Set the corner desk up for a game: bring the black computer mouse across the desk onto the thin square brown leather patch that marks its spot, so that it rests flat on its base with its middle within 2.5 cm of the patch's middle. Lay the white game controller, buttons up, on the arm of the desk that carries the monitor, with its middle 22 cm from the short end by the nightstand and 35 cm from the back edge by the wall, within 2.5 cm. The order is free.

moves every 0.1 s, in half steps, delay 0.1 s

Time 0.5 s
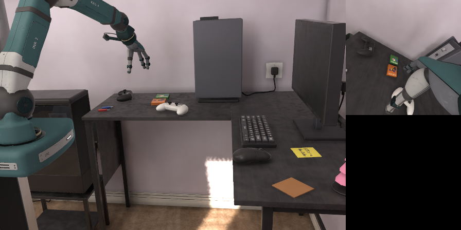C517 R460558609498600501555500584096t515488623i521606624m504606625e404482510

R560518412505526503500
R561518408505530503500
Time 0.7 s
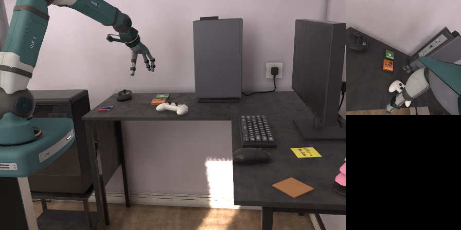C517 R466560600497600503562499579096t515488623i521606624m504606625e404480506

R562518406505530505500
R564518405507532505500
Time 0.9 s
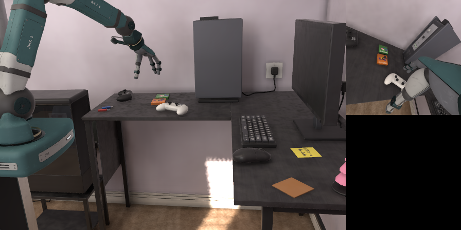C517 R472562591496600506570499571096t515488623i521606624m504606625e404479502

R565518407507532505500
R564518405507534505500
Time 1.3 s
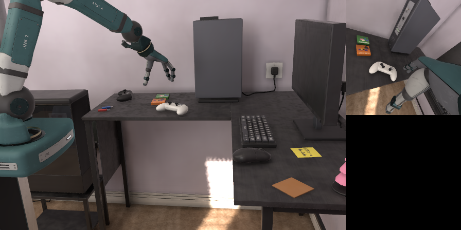C517 R484566572495599513586498552096t515488623i521606624m504606625e404477495

R564518403509534502500
R562518404509536502500
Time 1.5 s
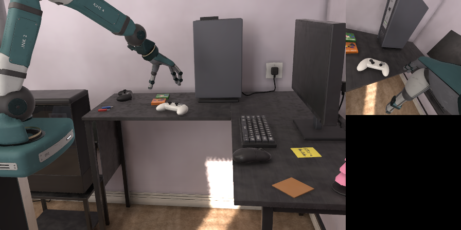C517 R491568562496598517592497540096t515488623i521606624m504606625e405477493

R560518406511536502500
R560518406511536502500
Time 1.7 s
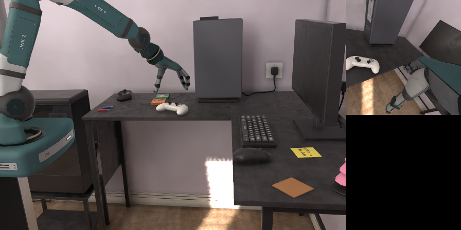C517 R497570553497598522596497528096t515488623i521606624m504606625e406477491

R562518406511536502500
R562518406511534502500
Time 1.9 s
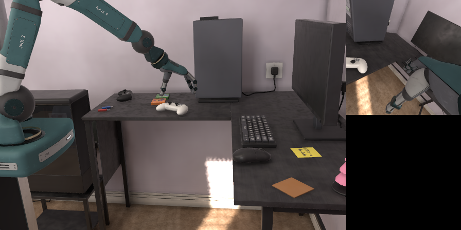C517 R503572544499597526599497514096t515488623i521606624m504606625e408477489

R562520404511534502500
R562520402510534500500
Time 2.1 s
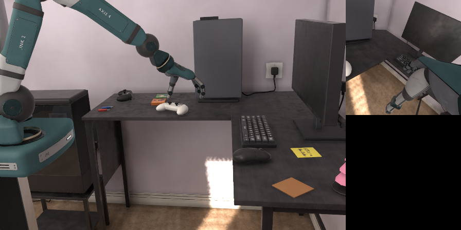C517 R509574534502595530600498502096t515488623i521606624m504606625e410478487

R562518402510534500500
R560518404510534500500
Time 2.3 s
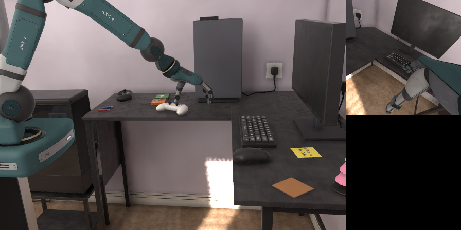C517 R516576525505594533599498489096t515488623i521606624m504606625e413478486

R560518404510532498500
R560520402510532498500
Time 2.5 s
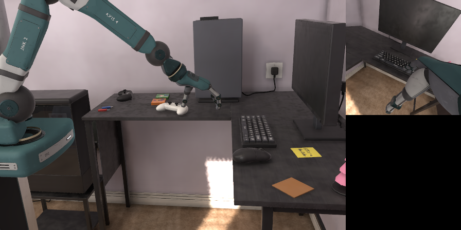C517 R522578515509593536597499477096t515488623i521606624m504606625e417480484

R562520402510530498500
R560520404510530498500
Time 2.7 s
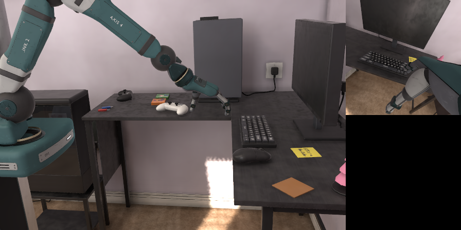C517 R528580506514591539594500465096t515488623i521606624m504606625e421481482

R560518404509528496500
R560518404507526496500
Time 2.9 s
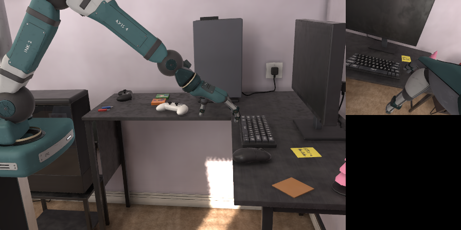C517 R535582496519590540589501455096t515488623i521606624m504606625e426484480

R560520404507526496500
R560520404507524496500
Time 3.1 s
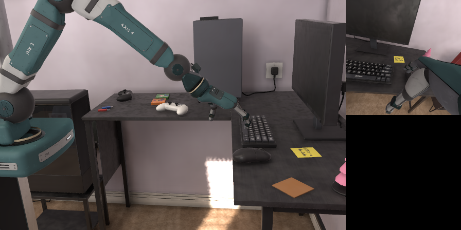C517 R541584486524588541585502447096t515488623i521606624m504606625e430486477

R552518414505520497500
R543514428504516499500
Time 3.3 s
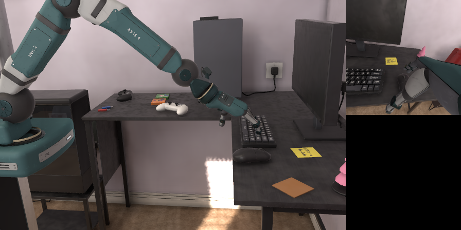C517 R548586477528587541580502440096t515488623i521606624m504606625e435490474

R529510453502510500500
R512504477
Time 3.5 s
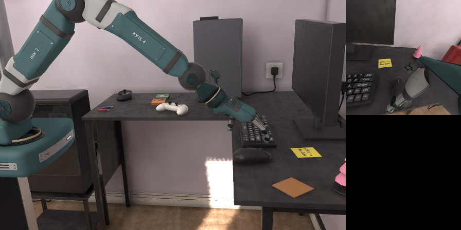C517 R552587471530586541577504436096t515488623i521606624m504606625e438493472

hold
hold
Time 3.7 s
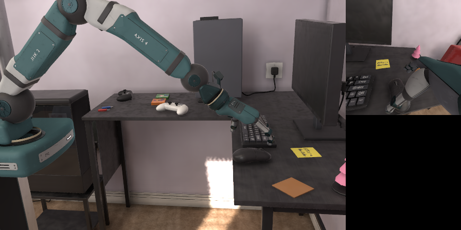C517 R553587469530586540576503436096t515488623i521606624m504606625e440494471

hold
hold
R500526502
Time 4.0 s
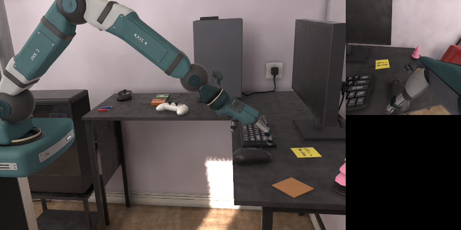C517 R553587469531586540576503436096t515488623i521606624m504606625e440494471

R500552502
R502560502t500504501i500497501m500498500
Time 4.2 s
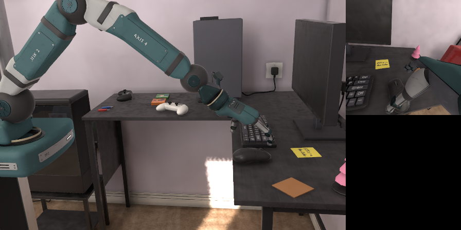C517 R552589469531586540576503436096t515488623i521606624m504606625e441494471

R500554500i500496501m500495500
R500540500i500496501
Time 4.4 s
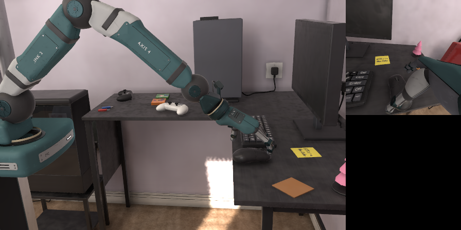C517 R553596469530586540576503436096t515489623i521605624m504606625e443497471

R500528500t500504501m500499500
R500514498t500508501i500496501m500499500
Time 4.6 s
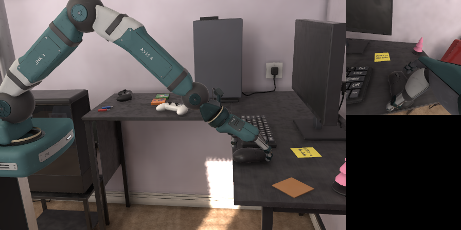C517 R553601469530586540576503436095t515492624i521602625m504602625e446499470

Rt500501500i500499500m500498500
Rm500498500
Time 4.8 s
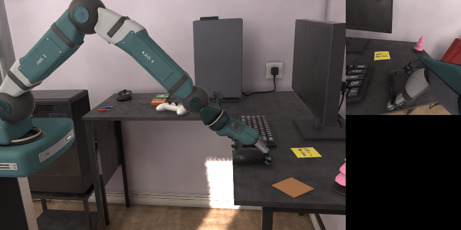C517 R553602469531586540576503436092t515495625i521601626m504602625e446500470

Rt500503499i500497499m500495500
Ri500496500m500495500
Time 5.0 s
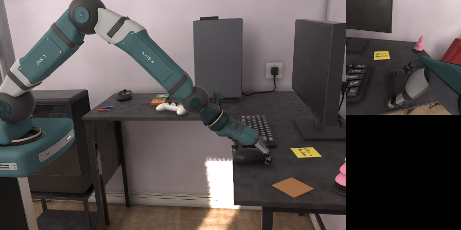C517 R553602469531586540576503436091t515495625i521600626m504601625e446500470

Rt500505500i500495500m500495500
Rt499500500i500495500m500495500
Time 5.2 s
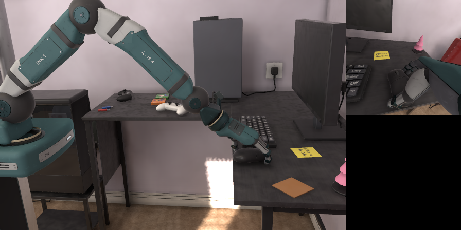C517 R553602469531586540576503436085t515498624i521597625m504598625e446500470

Rt500499500i500499500m500495500
Ri500501500m500495500
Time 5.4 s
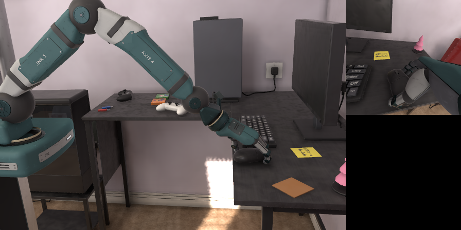C517 R553602469531586540576503436082t515498624i521595625m504595625e446500470

Rm500495500
Rm500495500
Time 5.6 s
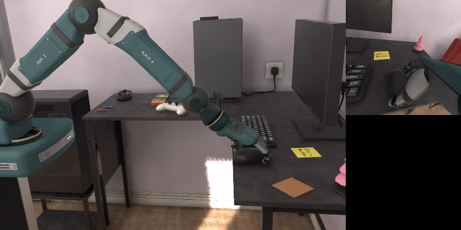C517 R553602469531586540576503436081t515498624i521595625m504592625e446500470

Rm500495500
Rm500495500
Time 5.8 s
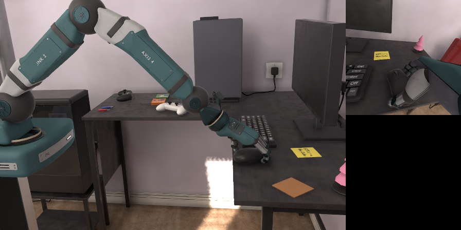C517 R553602469531586540576503436080t515498624i521596625m504589625e446500470

Rm500495500
Rm500495500
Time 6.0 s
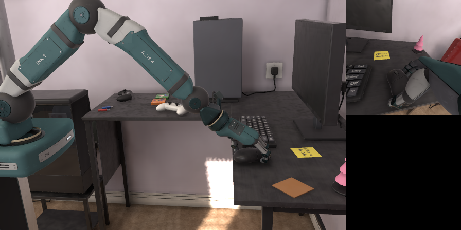C517 R553602469531586540576503436078t515498624i521596625m504586625e446500470

Rm500495500
Rt500503501i500499500m499500500
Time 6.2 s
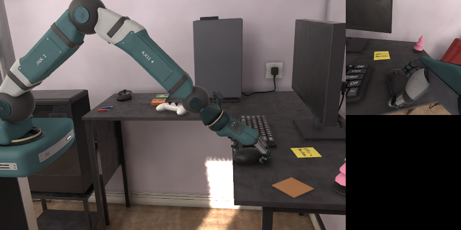C517 R553602469531586540576503436077t515497624i521596625m504583625e446500470

Rt500508501i500496501m500499500
Rt500513501i500493501m500498499
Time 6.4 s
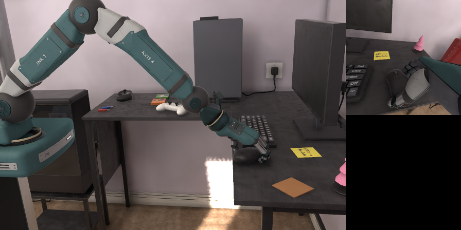C517 R553602469531586540576503436077t515497624i521596625m504582625e446500470

Rt500514501i500492501m500496499
Rt500511500m500495499
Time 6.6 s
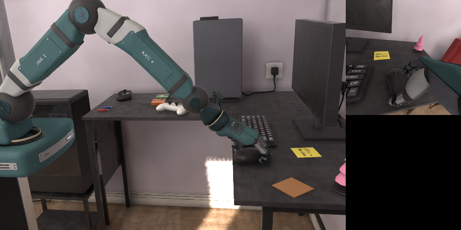C517 R553602469531586540576503436072t515501625i521593626m504583625e446500470

Ri500494500m500494499
Rt500510500
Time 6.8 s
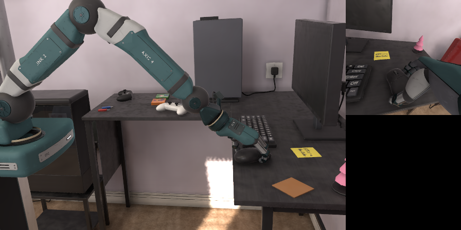C517 R553602469531586540576503436070t515503625i521592626m504583625e446500470

Rt500511500i500494500m500493499
Rt500509500i500495500m500495499
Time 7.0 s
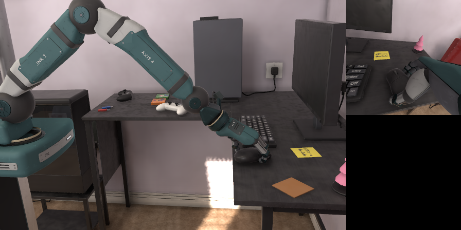C517 R553602469531586540576503436069t515503624i521591626m504582625e446500470

Rt500503500i500499500m500498500
Rt500499500i500502500m500502500
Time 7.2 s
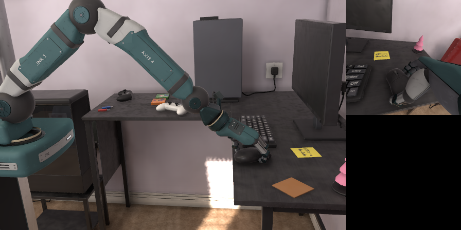C517 R553602469531586540576503436069t515503624i521591626m504582625e446500470

Rt500497500i500504500m500504500
Rt500495500i500506500m500506500
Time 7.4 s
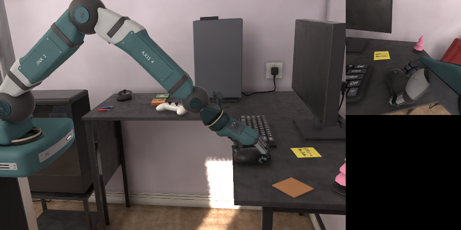C517 R553602469531586540576503436071t515502624i521592626m504583625e446500470

Rt500494500i500506500m500513500
Rt500497500i500502500
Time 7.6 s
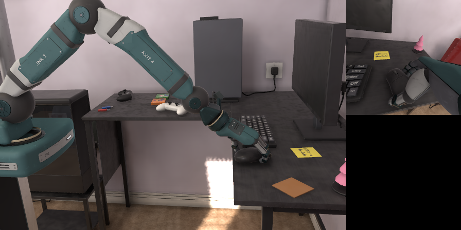C517 R553602469531586540576503436076t515499624i521595626m504586625e446500470

Ri500499500
Rt500501500
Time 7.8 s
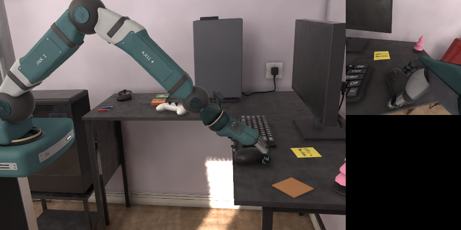C517 R553602469531586540576503436086t515496624i521598626m504595625e446500470

hold
hold
R502500502498498500500
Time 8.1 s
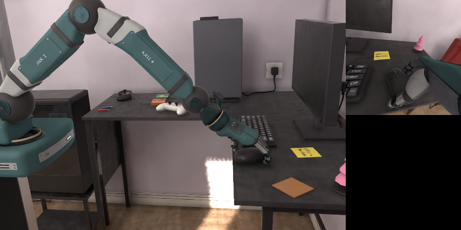C517 R553602469531586540576503436085t515497624i521596626m504597625e446500470

R504498501
R506498501496496503500
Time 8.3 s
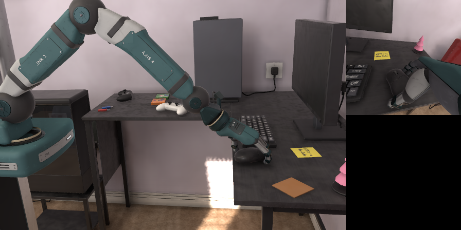C517 R553602469530587540577503436085t515497624i521596626m504597625e446500470

R504500501496496503500
R504500501
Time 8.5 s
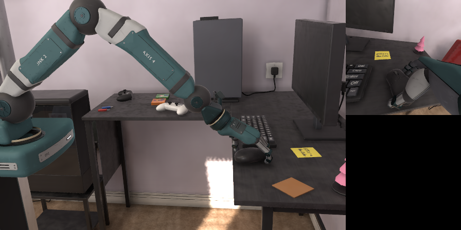C517 R554602469529587539578503437085t515497624i521596626m504597625e447501470

hold
hold
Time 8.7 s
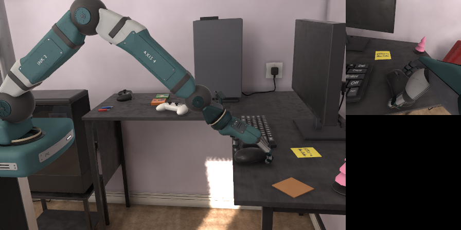C517 R554602469528588539578503438085t515497624i521596626m504597625e447501470

Rt500506500i500496500m500495500
hold
Rt500505500i500496500m500495500
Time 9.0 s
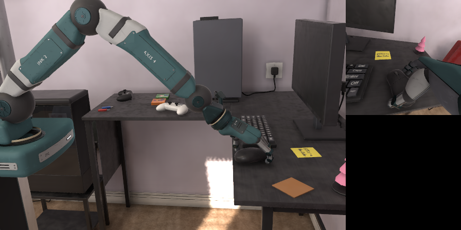C517 R554602469528588539578503438083t515498624i521595626m504596625e447501470

Rt500505500i500496500m500495500
Rt500501500m500495500
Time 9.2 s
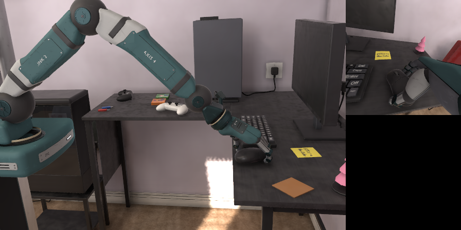C517 R554602469528588539578503438076t515502624i521593626m504592625e447501470

Ri500502500m500495500
Rt500499500m500495500
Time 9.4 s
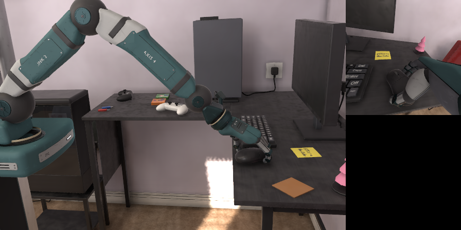C517 R554602469528588539578503438072t515503624i521591626m504589625e447501470

Ri500502500m500495500
Ri500501500m500495500
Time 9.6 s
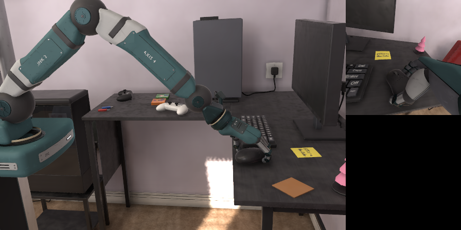C517 R554602469528588539578503438072t515502624i521593626m504586625e447501470

Rm500495500
Rm500495500
